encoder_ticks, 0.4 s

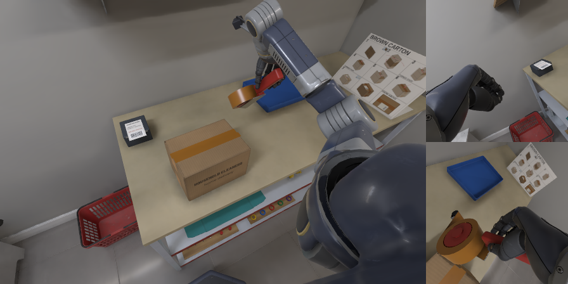R joints 54 76 -57 74 35 -111 77, 534 -464 354, 0 15 -99, 20 -97 -14, 16, tips 15 26 125, 22 59 126, 4 56 125, -12 53 120, -27 54 108. L joints 90 14 -47 125 59 -81 -22, 428 304 322, 44 -24 -86, -88 7 -47, 0, tips 13 -44 123, 22 -51 126, 4 -51 125, -12 -51 122, -28 -53 110. Torso joints 746. Base. Head -29 51. Camera 102 -37 752, 56 -30 -77, -48 -88 0
2663,2917,1398,2895,2442,783,2921,16,15,26,125,22,59,126,4,56,125,-12,53,120,-27,54,108,3077,2209,1508,3473,2716,1125,1802,0,13,-44,123,22,-51,126,4,-51,125,-12,-51,122,-28,-53,110,746,0,0,2048,1723,2623

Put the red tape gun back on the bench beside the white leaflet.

2666,2916,1403,2899,2443,786,2921,1,20,64,109,19,33,113,4,47,120,-11,49,118,-27,54,108,3076,2208,1507,3475,2714,1126,1803,0,13,-45,123,22,-50,126,4,-50,125,-12,-51,122,-28,-53,110,746,1,-28,2047,1723,2623
